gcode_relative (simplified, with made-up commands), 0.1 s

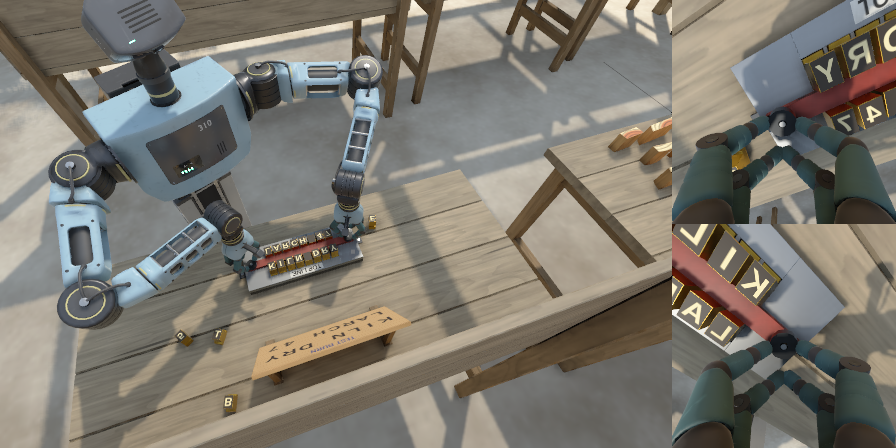R 281 -55 916, 0 0 -100, 32 -95 0, 22, tips 18 -19 130, 19 20 130, -19 5 130, -19 -5 130. L 410 239 914, 0 0 -100, -78 -63 0, 23, tips 18 18 130, 19 -21 131, -19 -6 130, -19 4 131. Base. Camera 797 -151 1791, -41 36 -84, 68 74 -1

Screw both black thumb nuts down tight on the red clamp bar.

T1 G91 G1 X0.0 Y0.0 Z0.0 A0.0 B0.0 C0.0 S6.6
T2 G91 G1 X1.4 Y0.8 Z-0.1 A0.1 B-0.2 C-4.5 S8.5
